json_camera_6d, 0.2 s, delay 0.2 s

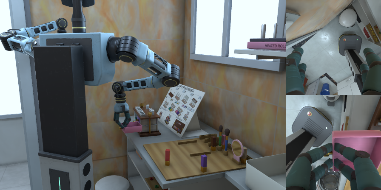R -114 173 1420, 7 99 13, 93 -11 34, 0, tips 18 -6 130, 19 6 130, -19 6 131, -19 -6 130. L -496 -221 1578, 1 98 21, 93 7 -35, 112, tips 19 66 131, 19 -66 131, -19 -66 131, -19 66 131. Base. Camera 568, -1 -98 -21
{"right": {"position": [-0.114, 0.173, 1.420], "rotation": [-0.353, -0.098, 0.931, 0.933, -0.108, 0.342], "gripper": 0.000, "thumb": [0.018, -0.006, 0.130], "index": [0.019, 0.006, 0.130], "middle": [-0.019, 0.006, 0.131], "ring": [-0.019, -0.006, 0.130]}, "left": {"position": [-0.496, -0.221, 1.578], "rotation": [0.358, -0.202, 0.912, 0.934, 0.069, -0.352], "gripper": 0.112, "thumb": [0.019, 0.066, 0.131], "index": [0.019, -0.066, 0.131], "middle": [-0.019, -0.066, 0.131], "ring": [-0.019, 0.066, 0.131]}, "base": [0.000, 0.000, 0.000]}

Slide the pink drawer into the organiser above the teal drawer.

{"right": {"position": [-0.167, 0.140, 1.539], "rotation": [-0.268, -0.112, 0.957, 0.962, -0.093, 0.258], "gripper": 0.000, "thumb": [0.018, 0.019, 0.114], "index": [0.019, -0.032, 0.098], "middle": [-0.019, -0.033, 0.097], "ring": [-0.019, 0.032, 0.098]}, "left": {"position": [-0.496, -0.221, 1.578], "rotation": [0.358, -0.203, 0.911, 0.934, 0.068, -0.352], "gripper": 0.112, "thumb": [0.019, 0.066, 0.131], "index": [0.019, -0.066, 0.131], "middle": [-0.019, -0.066, 0.131], "ring": [-0.019, 0.066, 0.131]}, "base": [0.000, 0.000, 0.000]}
